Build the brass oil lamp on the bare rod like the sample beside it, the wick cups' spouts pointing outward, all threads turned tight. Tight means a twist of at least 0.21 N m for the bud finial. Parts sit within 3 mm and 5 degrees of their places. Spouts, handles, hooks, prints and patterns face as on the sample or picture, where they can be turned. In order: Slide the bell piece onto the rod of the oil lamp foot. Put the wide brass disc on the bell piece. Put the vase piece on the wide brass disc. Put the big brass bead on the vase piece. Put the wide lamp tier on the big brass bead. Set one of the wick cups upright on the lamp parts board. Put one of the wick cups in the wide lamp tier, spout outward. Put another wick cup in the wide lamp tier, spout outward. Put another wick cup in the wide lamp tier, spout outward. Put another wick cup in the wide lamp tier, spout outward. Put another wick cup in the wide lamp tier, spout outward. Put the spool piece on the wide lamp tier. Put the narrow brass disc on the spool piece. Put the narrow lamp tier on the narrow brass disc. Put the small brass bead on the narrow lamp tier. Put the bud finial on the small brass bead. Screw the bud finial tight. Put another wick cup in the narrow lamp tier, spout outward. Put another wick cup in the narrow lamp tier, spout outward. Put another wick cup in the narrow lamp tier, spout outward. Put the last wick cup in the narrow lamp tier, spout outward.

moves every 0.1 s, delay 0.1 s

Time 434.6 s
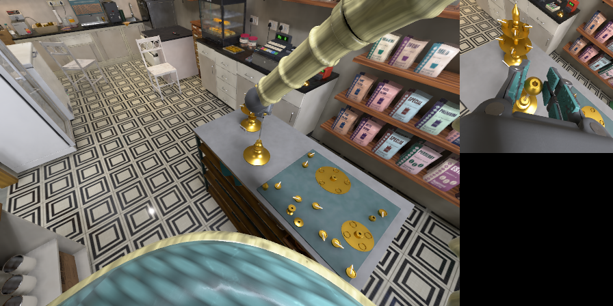C548 R536616421530562573593500462035e564492310

hold
hold
hold
R501499500
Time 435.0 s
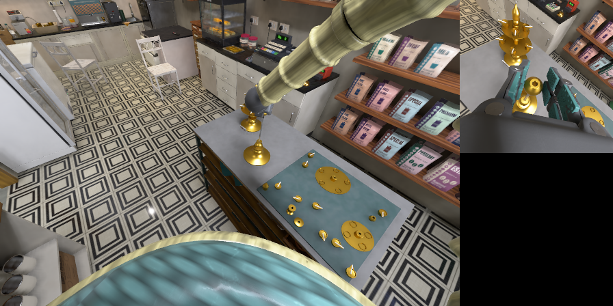C548 R536616421530562573593500462035e564492310

hold
R500500500
hold
hold
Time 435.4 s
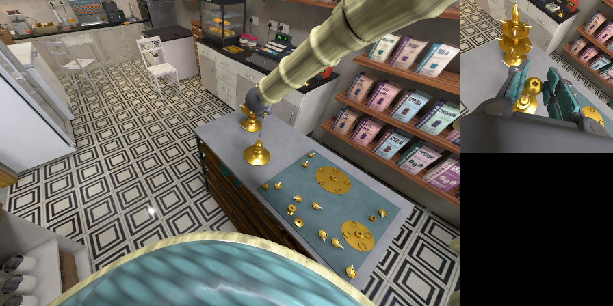C548 R537616421530562573593500462035e565492310

hold
R499500498
R500502498
R500504499
R500505500
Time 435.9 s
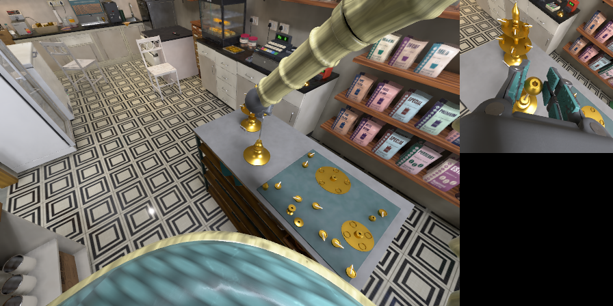C548 R537618421530562573593500462035e565493310

R500506500
R500504500
hold
R499500499
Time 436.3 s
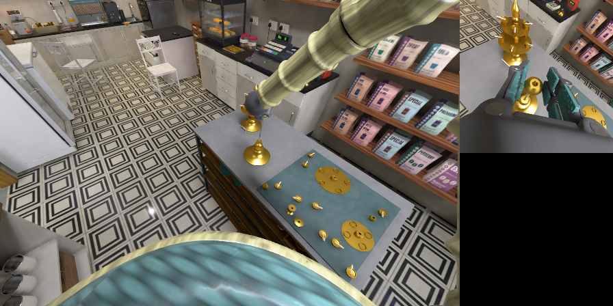C548 R537619421530562573593500462035e565494311

hold
hold
hold
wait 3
R499505499
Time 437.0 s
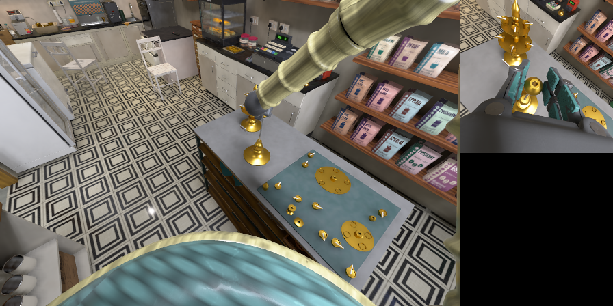C548 R537619421530562573593500462035e565494311

R499512500
R499518500
R500522500
R500529499e498518514
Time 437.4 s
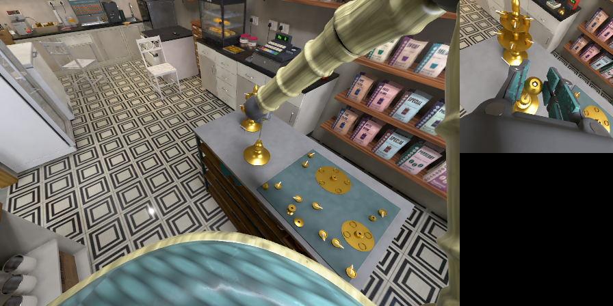C548 R537626421530562573593500462035e565499315

R500535499e496523517
R499539499
R500540500
R500539500
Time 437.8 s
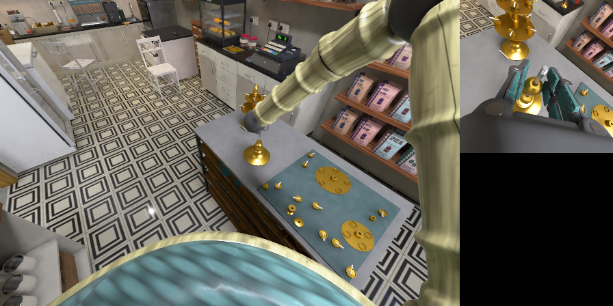C548 R537643421530562573593500462035e565510322

R500537499e509534517
R500530499e518533514
R500523499e515526510
R500516500
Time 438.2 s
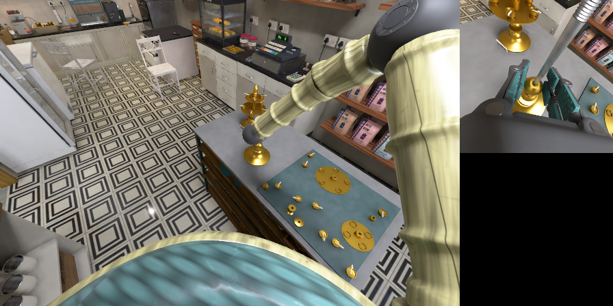C548 R536657421530562573593500462035e570523328

R500511499500500500500
R499505499
hold
hold
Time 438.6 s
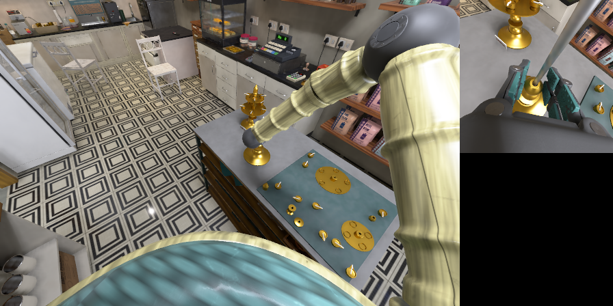C548 R537660421530562573593500462035e571526329

hold
R500499500500500500515
hold
hold
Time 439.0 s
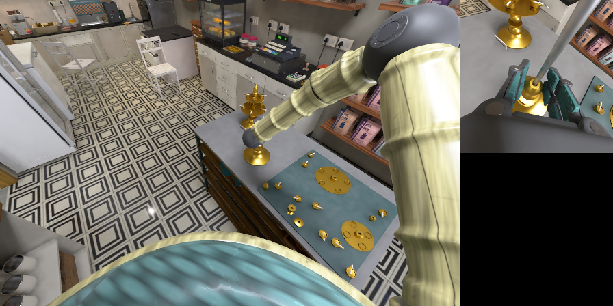C548 R537660421530562573593500462049e571526330

hold
R498498496
R496494490
R493488481
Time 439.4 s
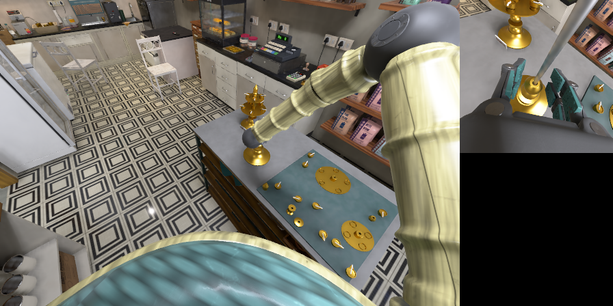C548 R536658419530562573593500462051e571524329

R490482472
R492482469e499477489
R498487472500499500500e502481490
R510494480e510488491
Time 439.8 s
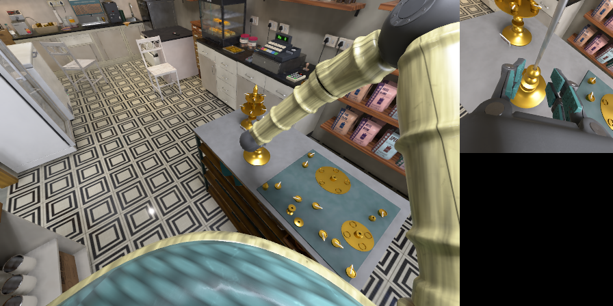C548 R533652407529561573593500463050e571516325

R522502487500499500500e519495493
R533506490500497500492e528500493
R542509488500496500500e537502491
R547511486500496500500e542503489
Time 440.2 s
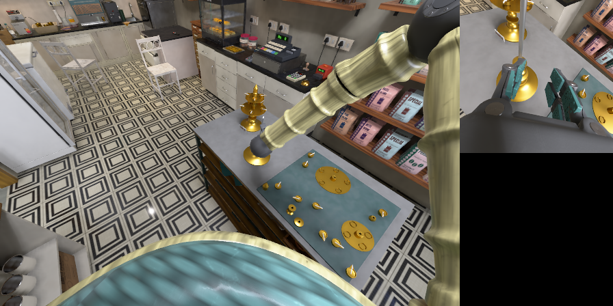C548 R549654400526561575594500467042e583515321

R549511485500496500500e544505487
R549511485500496500500e545506485
R549512485500496500500e546506483
R549511485500496500500e545508481
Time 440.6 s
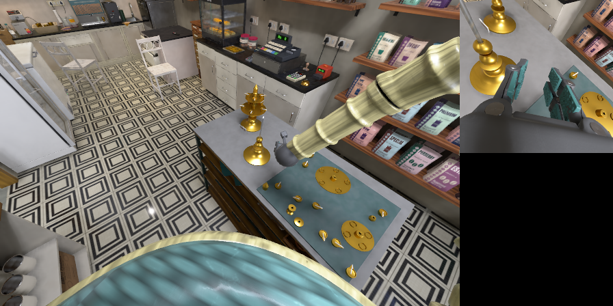C548 R567658395522561576596500472042e602518315

R549511486500496500500e545509479
R549511486500496500500e545509477
R549511486500496500500
R549511485500496500500
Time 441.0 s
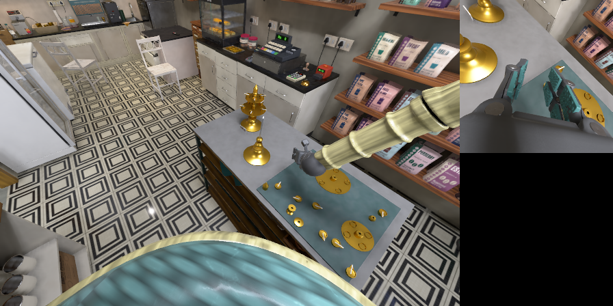C548 R591664388516561577598500479042e622522305

R549511485500496500500e541511470
R548511485500496500500
R548511486500496500500
R548511486500496500500e538514466
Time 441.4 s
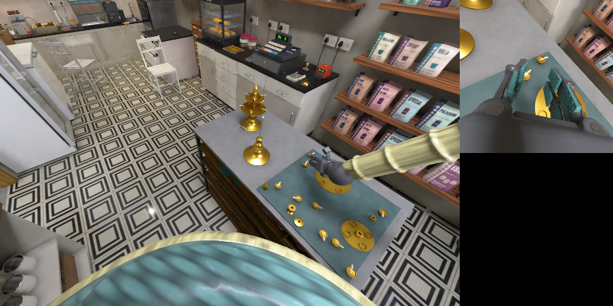C548 R610668383512561578599500485042e640527291

R549512486500496500500
R544514487500497500500
R538517488500497499500
R526517492
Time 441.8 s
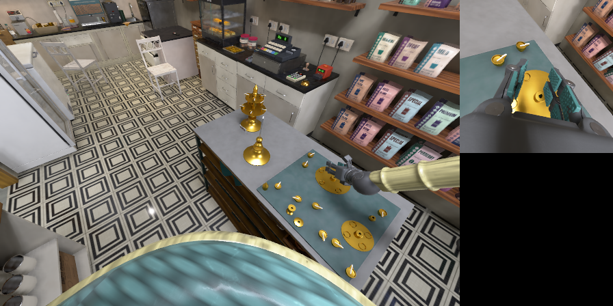C548 R631676377508561579600499490042e654536277

R512515497500499500500e508515495
R502511500
R499505500
hold
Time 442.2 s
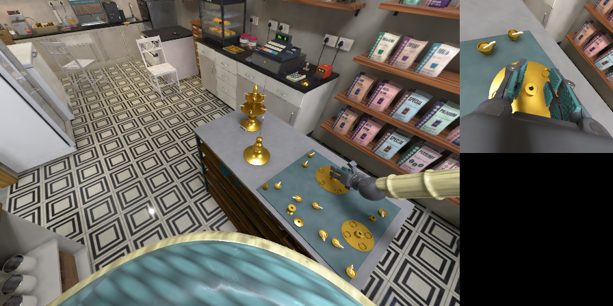C548 R633679376507561579600500491043e657540275

hold
hold
R499505501
R498509501
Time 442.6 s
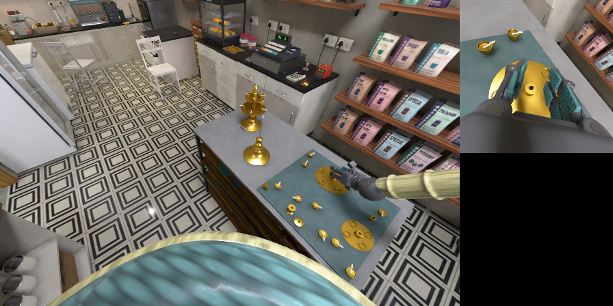C548 R632680376507561579600500491042e657541275

R499511500
R500511500
R500510500
R499508500
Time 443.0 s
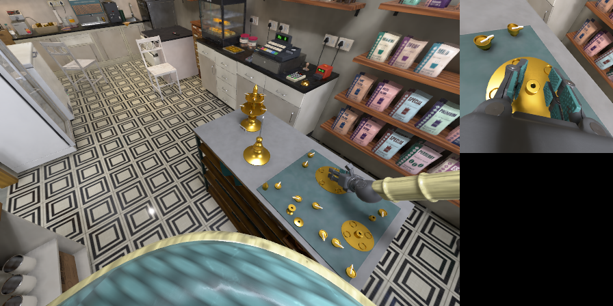C548 R632685376507561579600500491042e657545277

R499505500
hold
hold
R499499499500500500460
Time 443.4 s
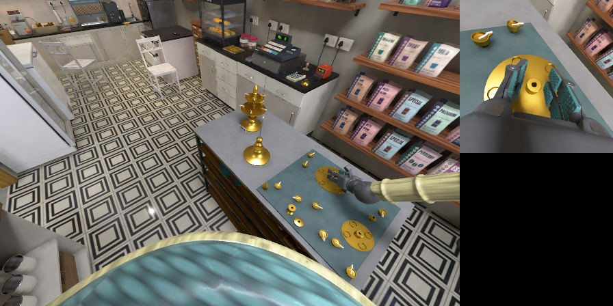C548 R632686376507561579600500491043e658547277

R499499500500500500460
R500500500500500500460
R500500500500500500472
R500498500
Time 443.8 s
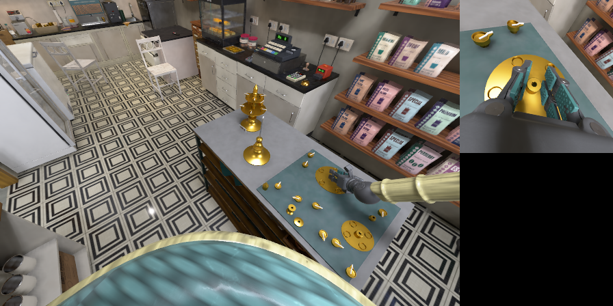C548 R632686376507561579600500491028e658547277

R500491500
R499481501e496482498
R494465502e491468498
R487452504500501500500
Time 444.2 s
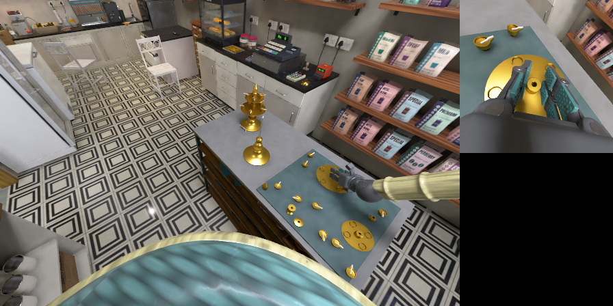C548 R631679376507561579600500491028e655540276

R479449508500502500500
R471452513500503499500
R465458517500503499500e463459522
R462461518501503500500e460461523
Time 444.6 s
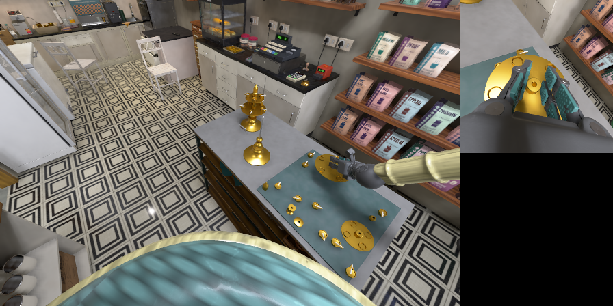C548 R621660381511562578599499487028e644521281

R460463518501503500500
R459463518500504500500
R459464518500504500500
R459464518501503500500e452468516
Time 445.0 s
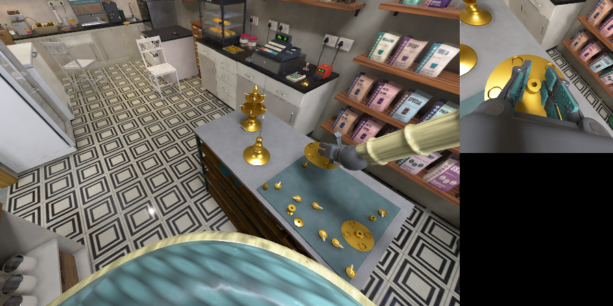C548 R602643390516562577598500480028e625506290

R459465518501503500500e449469515
R459465518500503500500e446469512
R459465518500504500500e445471510
R459465518501504500500e444473507
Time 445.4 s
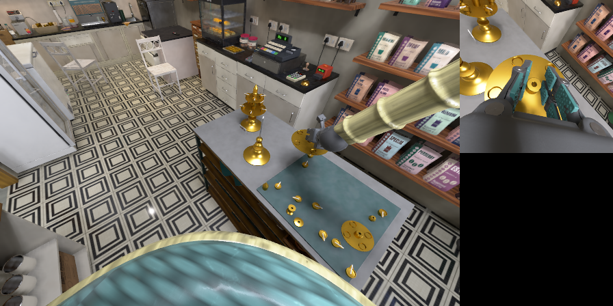C548 R587631397519562576597500476028e602492295

R459466518501503500500e441475505
R458468519500503500500e439478503
R457468519500504500500e437480502
R456470519500504500500e435483501
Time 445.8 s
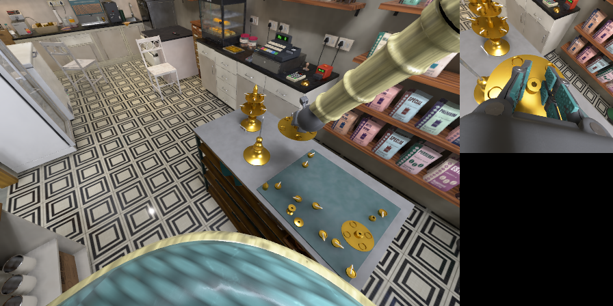C548 R569618406523562575595500470028e575482297

R455472520501503499500e445490501
R454477520501503500500e459497502
R455485521501503500500e474505508
R455493521501503500500e488512514
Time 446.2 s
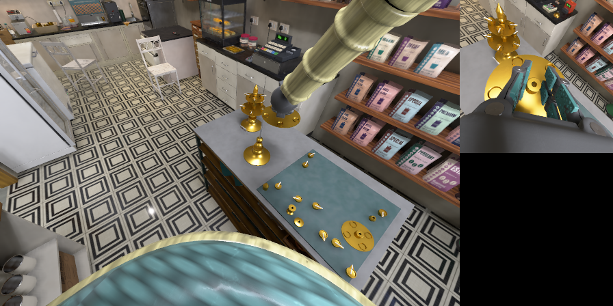C548 R550609415528562574594499465028e556480299

R462502517501503500500e499517518
R471509512e509520519
R484511506e519519517
R495511502500500501500e516514512
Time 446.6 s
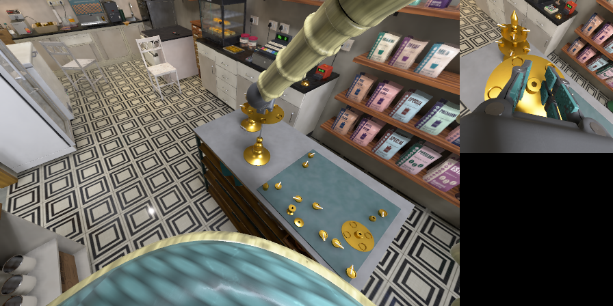C548 R537613420531561573592499462028e558488306

R501506499
R500501498
hold
hold
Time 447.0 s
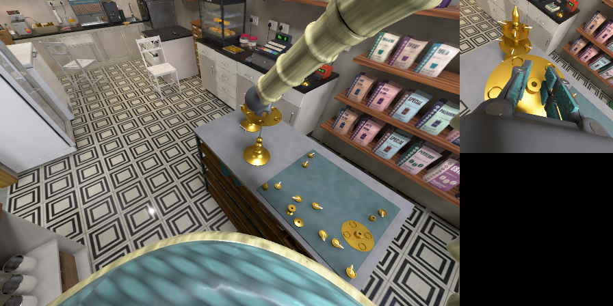C548 R536615421530562573592500462028e560490308

hold
hold
hold
R500497499
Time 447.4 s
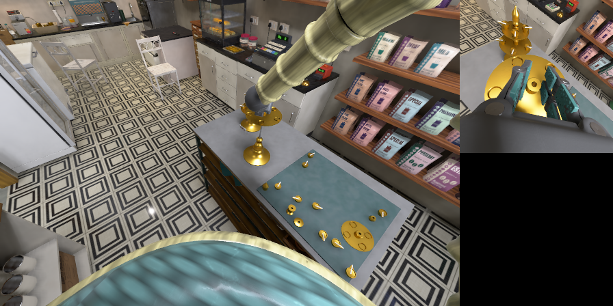C548 R536615421530562573592500462028e560490308

hold
hold
hold
R500499498
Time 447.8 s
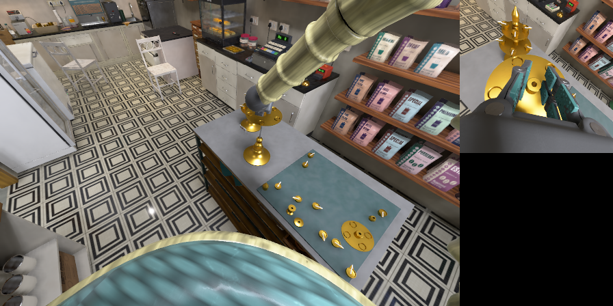C548 R537615421530562573592500462028e560490308

hold
R499501498
R499502498
R499504499
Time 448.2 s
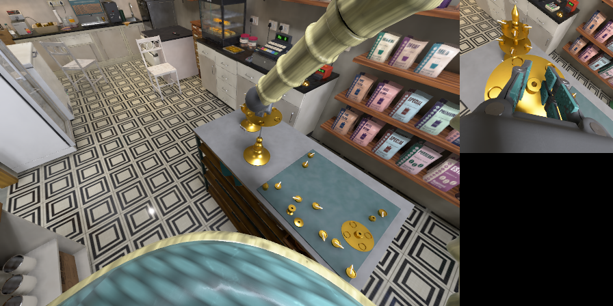C548 R537616420530562573592500462028e560490308

R500504499
R500502499
hold
hold
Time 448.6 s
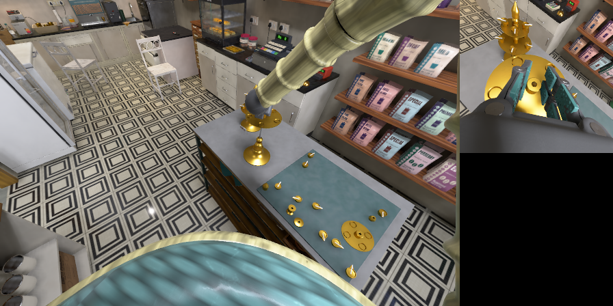C548 R537618420530562573592500462028e560491309

hold
hold
R499499499
R498498499
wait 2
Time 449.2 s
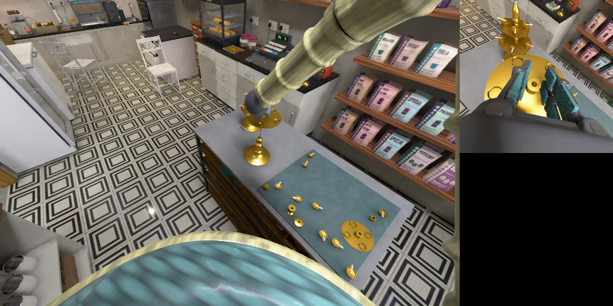C548 R536618420530562573592500462028e560492309

hold
R500505498
R500512498
R500518499
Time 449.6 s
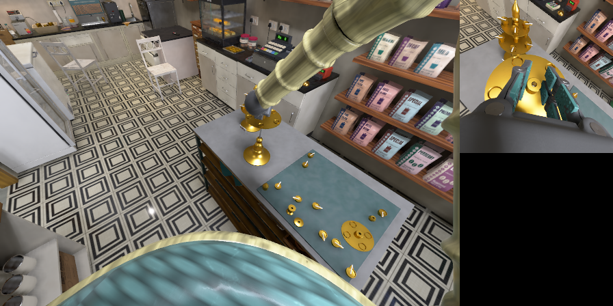C548 R537621420530562573592500462028e561493311

R500521500e498514511
R500528499e498520515
R499535499e511530520
R500540499e523538523
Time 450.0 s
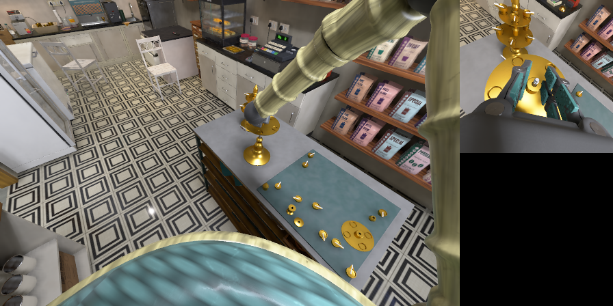C548 R537635421530561573592500462028e563502318

R501539499
R501531499500500500500
R499522499
R499516499
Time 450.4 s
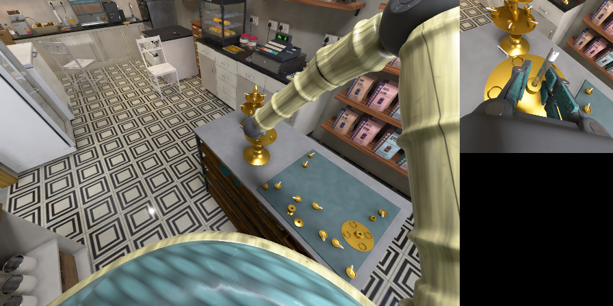C548 R537648420530562573592500462028e567515325

R500511499
R501505499
hold
hold
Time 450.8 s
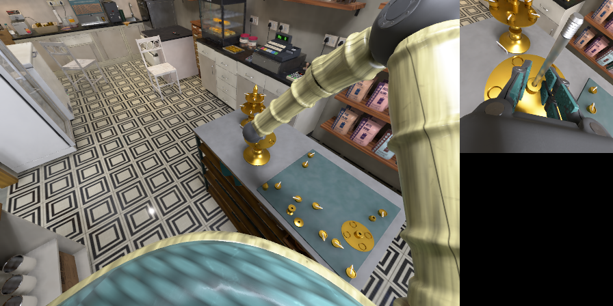C548 R536652420530562573592500462028e567518326

R500499499500500500514
R500499499
hold
hold
